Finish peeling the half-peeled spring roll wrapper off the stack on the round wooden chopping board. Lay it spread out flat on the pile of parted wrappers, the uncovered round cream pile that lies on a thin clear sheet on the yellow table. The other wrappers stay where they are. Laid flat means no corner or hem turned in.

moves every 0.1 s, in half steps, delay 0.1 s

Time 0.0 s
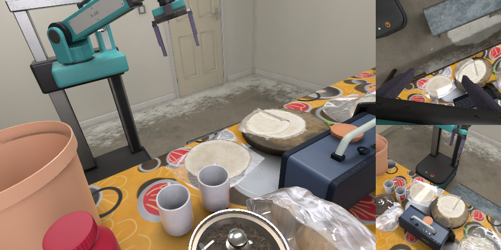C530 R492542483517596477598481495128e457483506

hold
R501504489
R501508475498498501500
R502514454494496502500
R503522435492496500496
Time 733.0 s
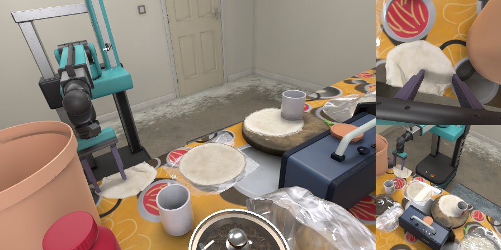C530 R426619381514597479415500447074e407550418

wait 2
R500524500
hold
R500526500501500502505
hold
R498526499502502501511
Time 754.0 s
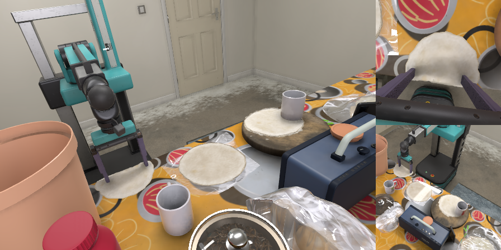C530 R436620395501600499411500453125e423548417

R490530517
R490530517
hold
hold
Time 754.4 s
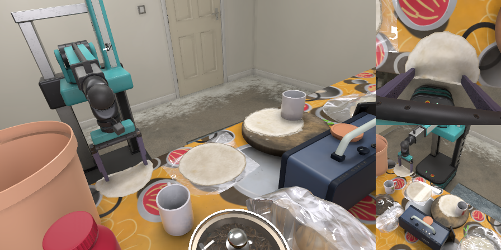C530 R435620397501600499412500453125e422548419

hold
R499502502502500501500
R497500505
R500482500498500499500
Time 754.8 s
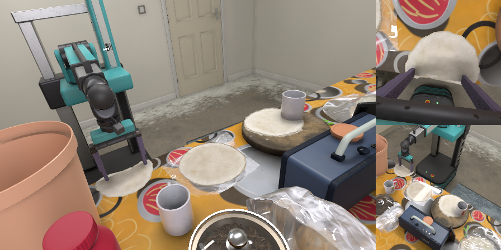C530 R434619397500600499412500453125e422548419

R504460493492500494495
R510450476485500492500
R514452469480500489493
R514462469480500489500
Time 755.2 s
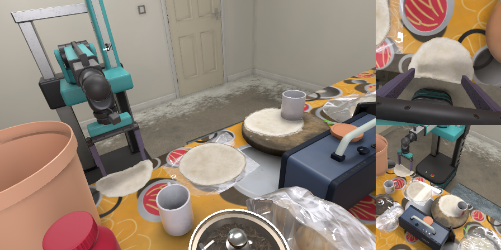C530 R436612394504600492412500453125e421543421

R511470474485500492500
R508484483
R502496493498500499500
hold
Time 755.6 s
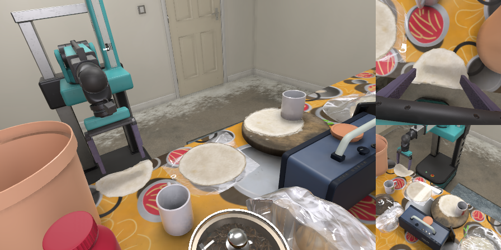C530 R437607390509598484412500453118e419538423

hold
hold
R491500511
R479498522500502500496
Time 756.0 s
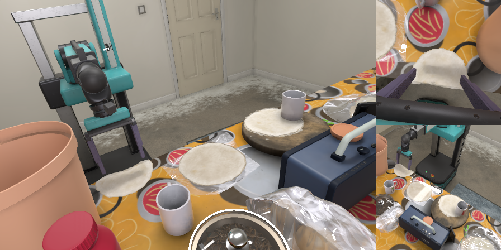C530 R437607390509598484412501453118e419538423

R471500537
R469506546498500501490
R472518549
R478530548500500500489
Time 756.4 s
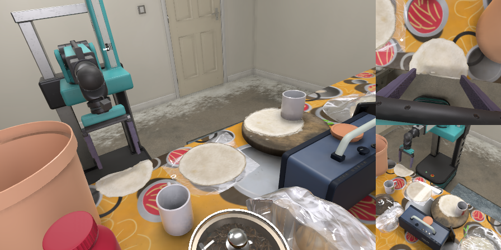C530 R432607398509598482411500454115e414539431

R487546537
R496556524501500502500
R499562513
R502560506
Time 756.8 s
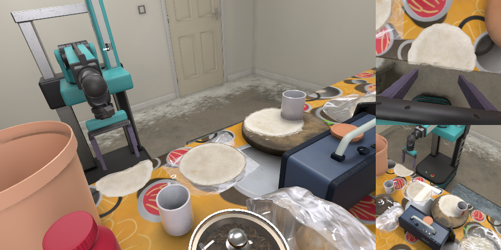C530 R429617405509598482411500454107e411546439

R502550501
R501538498
R504520493
R506508490
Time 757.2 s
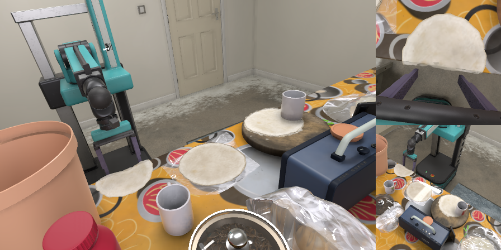C530 R430626405508598483411499454107e412554439

R507500490
R504500491
R503500495
hold
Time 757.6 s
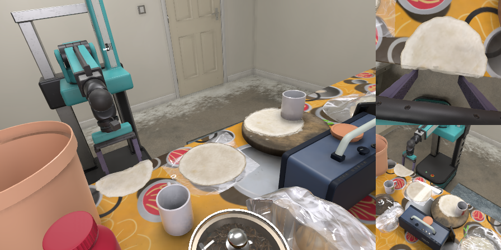C530 R431627403508598483411499454107e413555437

hold
hold
R501500496
R504500491
R505500488
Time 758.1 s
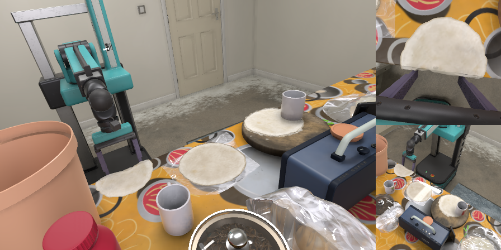C530 R431627402508598483411499454107e413555436

R506498486
R510500483
R511500480
hold
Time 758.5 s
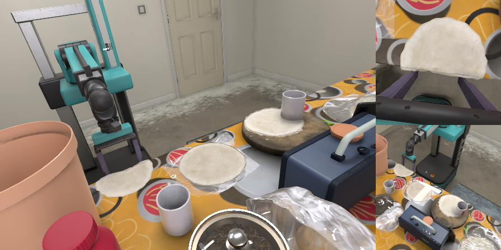C530 R431627402507599485411499454107e414555434

hold
hold
R511502480493500496503
R511506478
R511512478493500496506
